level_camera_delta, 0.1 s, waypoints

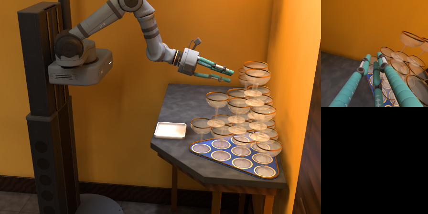R 273 547 1553, 95 28 -13, 17 -83 -53, 25. Base. Camera 801, 0 40 91, 100 -1 0

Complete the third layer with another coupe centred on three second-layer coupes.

R516545592500487500500 B500500500
